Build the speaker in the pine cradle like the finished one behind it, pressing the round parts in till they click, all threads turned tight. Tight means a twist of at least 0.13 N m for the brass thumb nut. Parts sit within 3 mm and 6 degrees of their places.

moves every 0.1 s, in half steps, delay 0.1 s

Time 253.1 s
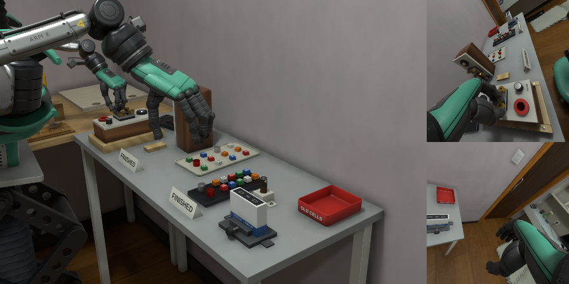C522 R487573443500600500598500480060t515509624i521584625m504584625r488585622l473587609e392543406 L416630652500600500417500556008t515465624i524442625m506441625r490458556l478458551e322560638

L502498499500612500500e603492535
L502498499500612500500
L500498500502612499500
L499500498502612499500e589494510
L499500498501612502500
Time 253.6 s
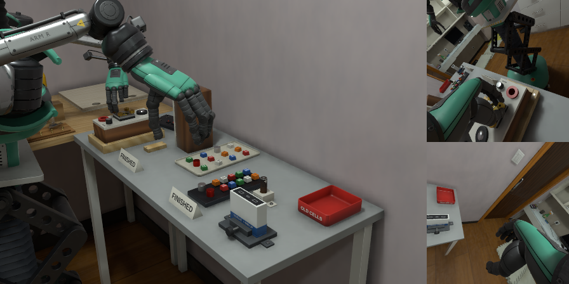C522 R488573444500600500598500480060t515509624i521584625m504584625r488585622l473587609e392543406 L416630652501600500504500600009t515465624i524442625m506441625r490458556l478458551e347559646

L499500498501608502500t501489496i498505498m500504498
L500498500501576502500t500495498i499502499m500502499
L497498499t500501500i500499500m500499500
L497500499502508499500m500499500
Lt499502500i500499500m500498500
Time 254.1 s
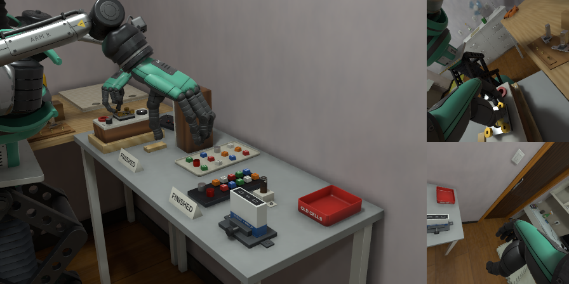C522 R488573443500600500598500480060t515509624i521584625m504584625r488585622l473587609e392543406 L417630651500600500571500570010t515467624i524441625m506441625r490458556l478458551e361558646

Lt500502500i500498500m500497500
Lt500504500i500495500m500495500
Lt500505500i500493500m500494500r500502503l500500503
Lt500503500r500502506l501502505
L500494500r500501505l500501503
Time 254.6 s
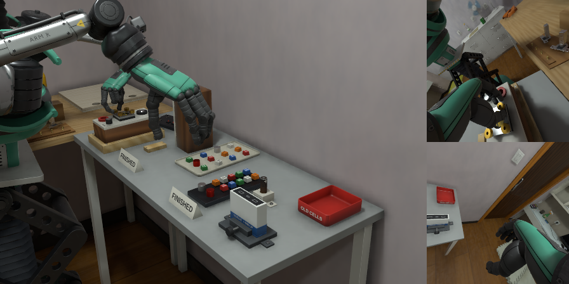C522 R488573443500600500598500480060t515509624i521584625m504584625r488585622l473587609e392543406 L416630651500600500572500570020t515471624i524437625m506436625r490458556l478458551e360558646

L500482500r500500503l501502505e500488500
L500476500500486500500r500500502
L500484500500446500500r500500502l501501504
L498496501500408500500r500500502l500500502
L497498502498390501500r500500502
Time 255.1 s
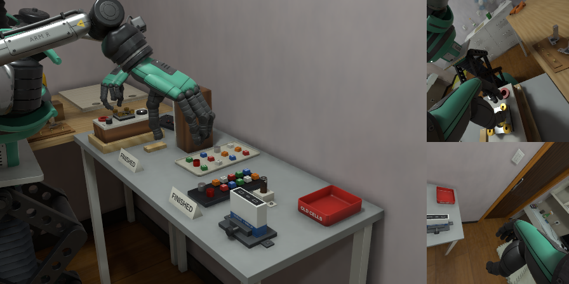C522 R488573443500600500598500480060t515509624i521584625m504584625r488585622l473587609e392542406 L417626651500600500559499581024t515473624i524434625m506433625r490460563l479461558e358556646

L496498501498388501500r500500502
L497498499500388500500r500500502
L499498498500388500500
L499498498500388500500
L499500498499386498500
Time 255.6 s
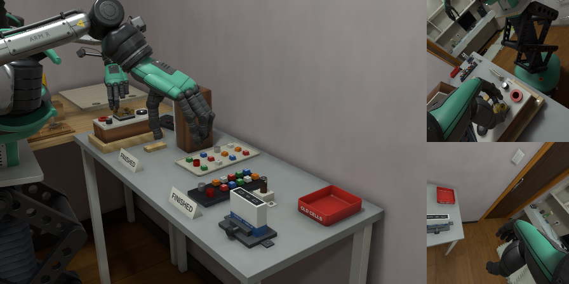C522 R487573443500600500598500480060t515509624i521584625m504584625r488585622l473587609e392542406 L416626652499600500463499593024t515473624i524434625m506433625r490460566l478461559e336559644

Re500502500 L498500497499386498500e404512454
L499498498500392500500
L501498497502402499500
L501500497502412499500
L501498497500418500500e469500480
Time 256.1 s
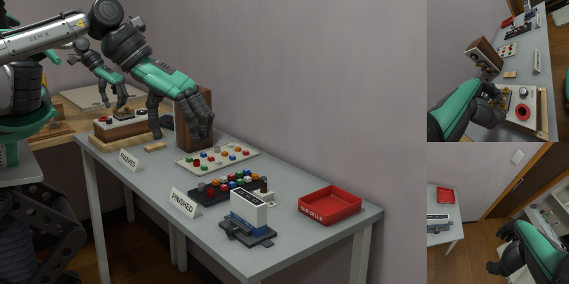C522 R487573443500600500598500480060t515509624i521584625m504584625r488585622l473587609e392543406 L415626652499600500402499520024t515473624i524434625m506433625r490460566l478461559e314560633

L501498497500418500500
L502498499500418500500
L502500499500416500500
L503500501500410500500
L503500501501404502500
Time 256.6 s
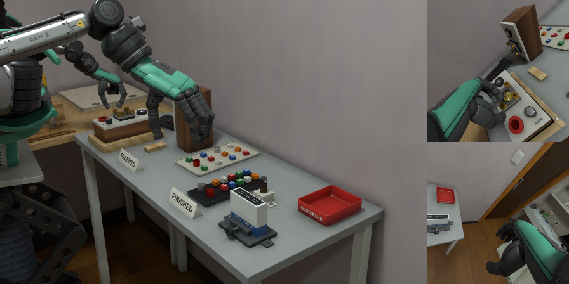C522 R487573443500600500598500480060t515509624i521584625m504584625r488585622l473587609e392543406 L415626651499600499415499447024t515473624i524434625m506433625r490460566l479461559e311560631

L501500502501396502500
L501500502501390502500
L501500502501388502500
L501500502501388504500e623488543
L501500502501386504500
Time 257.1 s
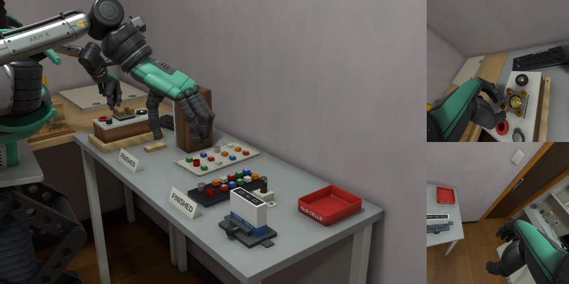C522 R487573443500600500598500480060t515509624i521584625m504584625r488585622l473587609e392543406 L416626651502600499493499400024t515473624i524434625m506433625r490460566l479461559e330560642

L502498503501386504500
L500500500498388504500
L502498499499406503500
L502498499499446503500
L499500498
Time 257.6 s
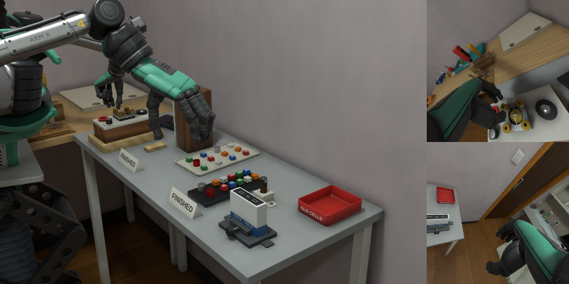C522 R488573443500600500598500480060t515509624i521584625m504584625r488585622l473587609e392543406 L417626651501600500580499439024t515473624i524434625m506433625r490460566l479461559e355559646

hold
hold
hold
L501506502
L504512502
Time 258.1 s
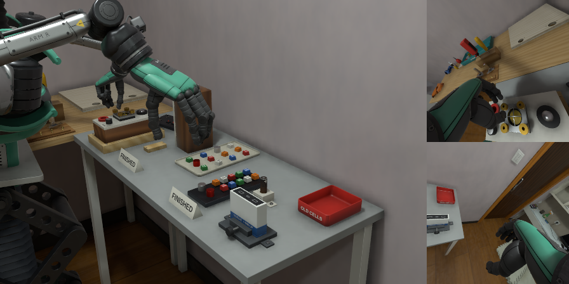C522 R487573443500600500598500480060t515509624i521584625m504584625r488585622l473587609e392543406 L417626651500600500584500446024t515473624i524434625m506433625r490460566l479461559e356559646

L503516501
L500516500
L500510500
hold
L500500500
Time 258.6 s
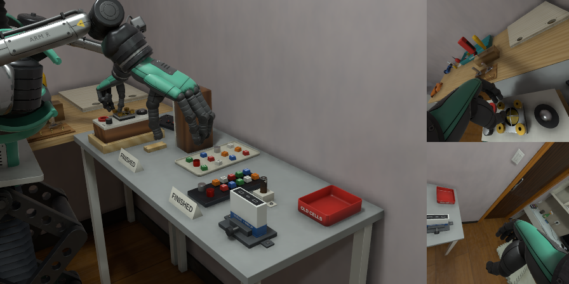C522 R487573443500600500598500480060t515509624i521584625m504584625r488585622l473587609e392543406 L417630651500600500584500446024t515473624i524434625m506433625r490460566l479461559e357560646

Lt500497500i500503500m500502500
Lt500495500i500505500m500504500
L498500501i500505500
Lt500496500i499506500m500504500
Lt500496500i499506500m500504500
Lt500501500i500506500m500504501
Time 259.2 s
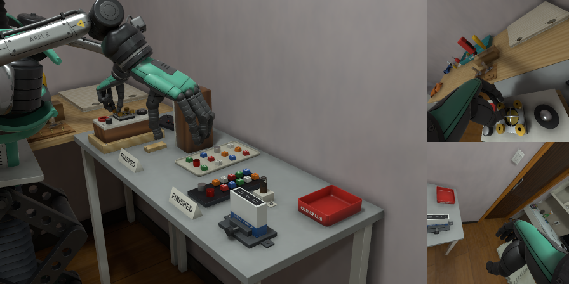C522 R487573443500600500598500480060t515509624i521584625m504584625r488585622l473587609e392543406 L417630651500600500584500446014t515468624i524440626m506438625r490460566l479461559e357560646

Li500501500m500504501
Li500500499m500502500
Lt500493498i499504498m500502498
Lt501487497i499507498m500504497r500500497l500500498
Lt501490498i499506499m500503498l501500497
Lt501491498i499506499
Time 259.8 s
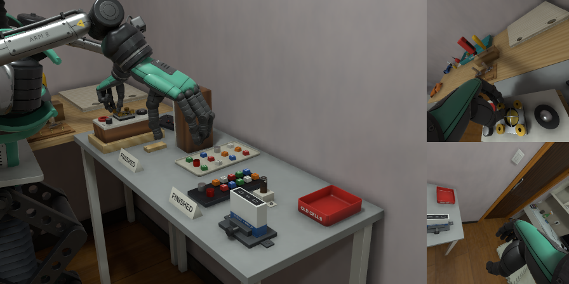C522 R487573443500600500598500480060t515509624i521584625m504584625r488585622l473587609e392543406 L417630651500600500584500446010t515467624i524442625m506441625r490460565l478461559e357560646

Lt501491497i498506498m499504498r500500497l501499497
hold
L500498500500508500500r500500497l500500498
L499498498500546500500i499506498r500500497l500500498
L497500499500586500500e448490498
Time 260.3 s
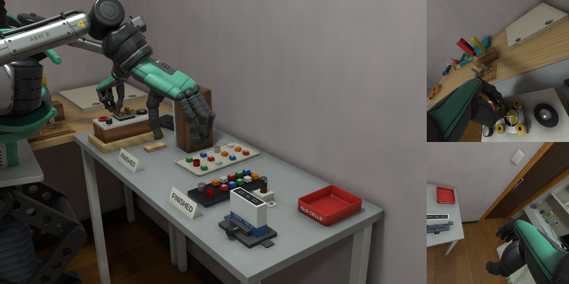C522 R488573444500600500598500480060t515509624i521584625m504584625r488585622l473587609e392543406 L417630651500600500580500441009t515466624i523443626m506441625r491460560l479460555e357560646

L497500499499606498500t501490498i499507498r499499497l500499498
L497498499499610498500t500488497l500499498
L497498499500612500500t500487496i498508497m500504498
L497500499502612499500t500487496r500499499
L497500499501612497500l500499499
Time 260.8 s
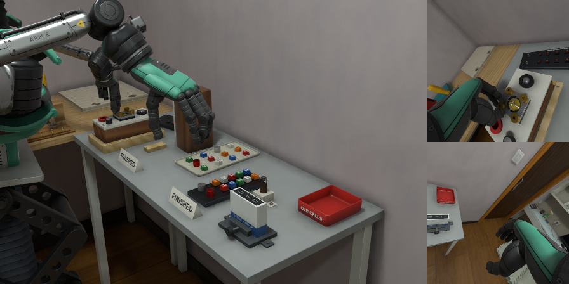C522 R487573443500600500598500480060t515509624i521584625m504584625r488585622l473587609e392543406 L417630651499600499495499400008t516466624i524443626m506442624r490459557l478459552e336559644

L497498499499610498500r500498499e394506446
L497498499499604498500
L498500501499598498500
L498500501499590498500
L498498501498582497500
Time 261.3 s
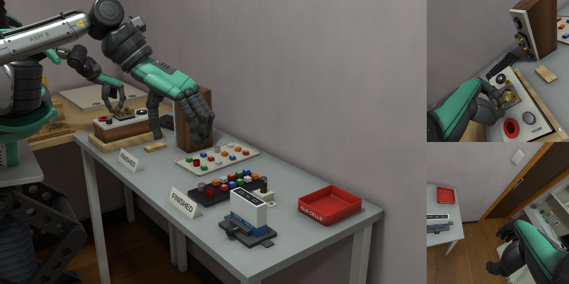C522 R487573443500600500598500480060t515509624i521584625m504584625r488585622l473587609e392543406 L416630651498600500416499446008t516465624i524442626m506441624r490457556l478458551e313560633

L499498503498578497500
L499500503499578498500
L499498503501578497500
L499498503499580498500t499488496i498510497m501505499
L501498502499592498500
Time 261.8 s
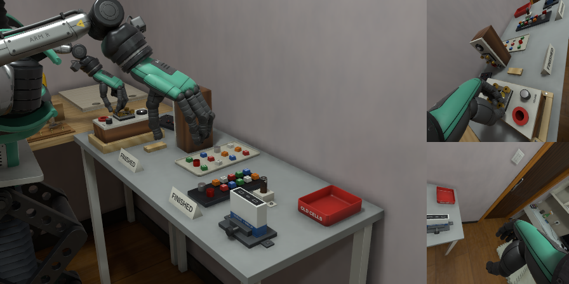C522 R487573443500600500598500480060t515509624i521584625m504584625r488585622l473587609e392543406 L416630652499600500401499516008t516465624i524442626m506441624r490457556l478458551e314559633

L501498502499604498500
L501500502499612498500
L501500502500614500500
L501498502500612500500e599496533
L501500502500612500500
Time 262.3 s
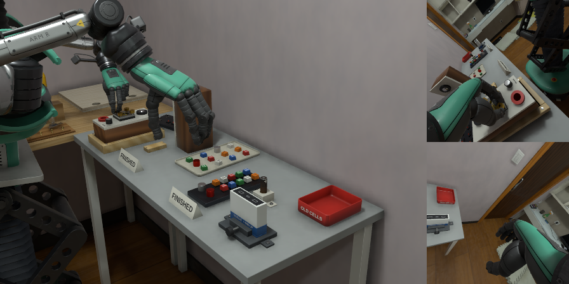C522 R487573443500600500598500480060t515509624i521584625m504584625r488585622l473587609e392543406 L416630652500600500457500590008t515466624i524443626m507441625r490457556l478458551e332560642

L501498502501612502500
L502500499501612502500
L502500499501612502500e580492504
L502500499501608502500t500490497i499507497m499504498
L500498500501572502500t500496499i500502499m500501500
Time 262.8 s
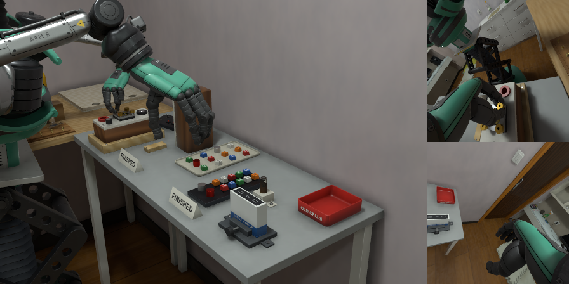C522 R487573444500600500598500480060t515509624i521584625m504584625r488585622l473587609e392543406 L416630651501600500554500584009t514466624i524444626m507441625r490457556l478458551e355559646

L500498500501530502500t500501500i500499500m500499500
L500500500i499498500m501498500
Lt500501500i499498500m500498500
Lt500502500i499498500m500497500
Lt500505500i500494500m500495500r500500501l500500501
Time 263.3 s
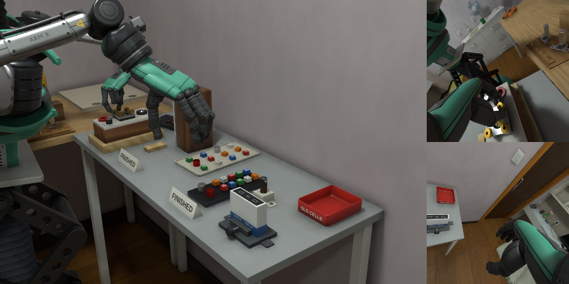C522 R487573443500600500598500480060t515509624i521584625m504584625r488585622l473587609e392543406 L416630651500600500572500569013t515468624i523441626m507439625r490457556l478458551e360558646

Lt500506500i500490500m500494500r500502504l501502503
Lt500503500i500493499m500496500r500501503l501503504
L500492500i500497500r500502506l500501503
L500480500r500500504l500501502
L500476500500480500500i500501500r500500504l500500502
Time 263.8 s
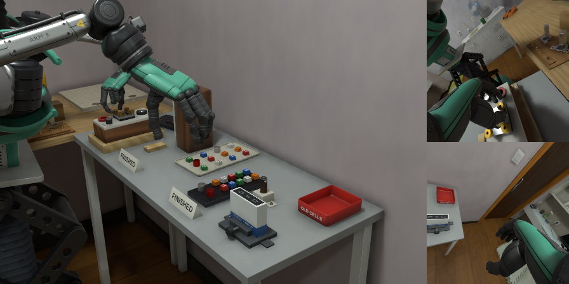C522 R487573443500600500598500480060t515509624i521584625m504584625r488585622l473587609e392543406 L417629651500600500572500570025t515473624i523433626m507433625r490459561l478460555e360558646

L498486501500438500500r500500502
L497496499500404500500r500500502l500500502e444500499
L496500501500390500500r500500502
L498498501500388500500r500500502l500500502
L497500499498386501500r500501501
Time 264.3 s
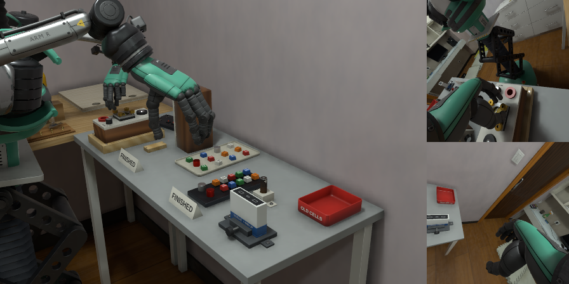C522 R487573443500600500598500480060t515509624i521584625m504584625r488585622l473587609e392543406 L416626652500600501510499600024t515473624i523434625m507433625r490459565l478461557e350558646

L499500498499386498500r500501501
L499500498499388498500l501500501
L499498498500388500500
L499498498500386500500e410506455
L498500497499392498500
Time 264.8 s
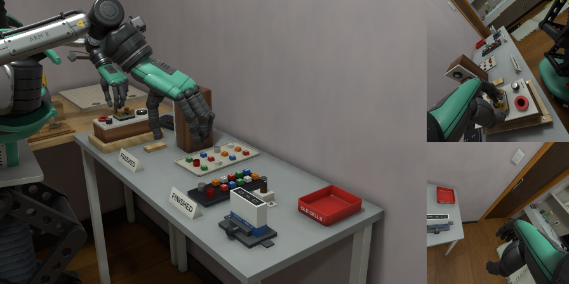C522 R487573443500600500598500480060t515509624i521584625m504584625r488585622l473587609e392543406 L416626652499600500420499559024t515473624i523434625m507433625r490460566l479461559e325559639

L499500496501404497500e439502463
L501498497502414499500
L502498499500418500500e473498482
L501500497500420500500
L502498499500418500500
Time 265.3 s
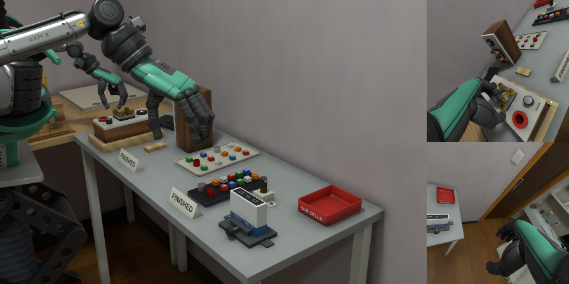C522 R487573443500600500598500480060t515509624i521584625m504584625r488585622l473587609e392543406 L415626651499600500402499480024t515473624i523434625m507433625r490460566l479460559e311559631

L500500500500414500500
L503500501501410502500
L503500501501402502500
L502500503501394502500
L501500502501388502500
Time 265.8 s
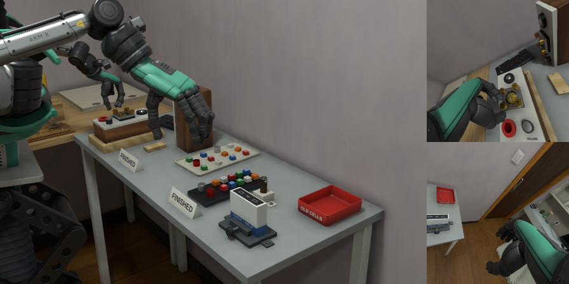C522 R487573443500600500598500480060t515509624i521584625m504584625r488585622l473587609e392543406 L416626651500600499448499414024t515473624i523434625m507433625r490460566l479460559e316559634

L501500502501386502500
L501500502502388503500e616494540
L501500502501388504500
L501498502501388504500
L502500499498388504500
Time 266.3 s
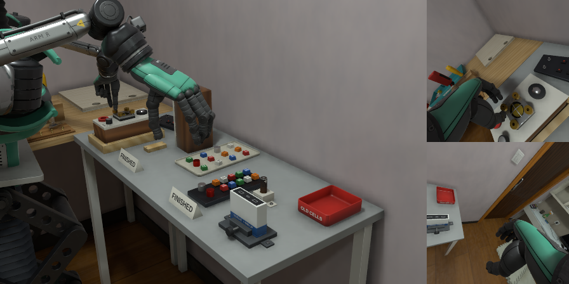C522 R488573443500600500598500480060t515509624i521584625m504584625r488585622l473587609e392543406 L416626651502600500547500412024t515473624i523434625m507433625r490460566l479460559e343559645

L502498499499412503500
L500498500499456503500
L499500498498488501500
L499500498
hold
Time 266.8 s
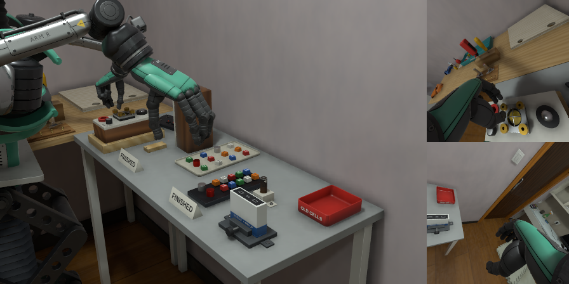C522 R487573443500600500598500480060t515509624i521584625m504584625r488585622l473587609e392543406 L417626651500600500584500445024t515473624i523434625m507433625r490460566l479460559e356560646

L500502500
L503510501
L503516501
L500516500
L499512498
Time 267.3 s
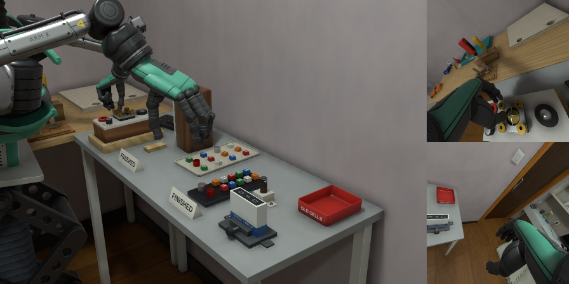C522 R488573443500600500598500480060t515509624i521584625m504584625r488585622l473587609e392543406 L417629651500600500584500445024t515473624i523434625m507433625r490460566l479460559e356561646

hold
L500502500
Lt500497500i500503500m500503500
Lt500495500i500505500m500505500
L498500501t500495500m500505500
Lt500495500i500505500m500505500
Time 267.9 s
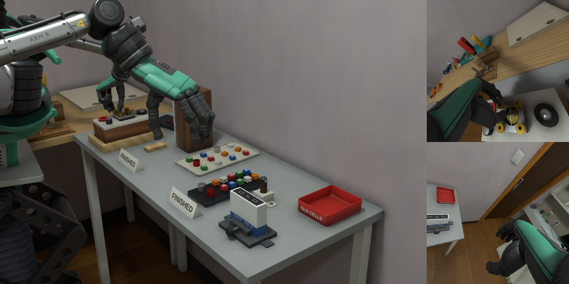C522 R487573443500600500598500480060t515509624i521584625m504584625r488585622l473587609e392543406 L417630651500600500584500445020t515471624i523436625m507436625r490460566l479460559e357561646

Lt500495500i500505500m500505500
Lt501500500i500505500m500505500
Lt500498499i500501499m500501499
Lt501492497i500503498m500503498r500500499
Lt501486496i499505498m499505497r500500497l500500497
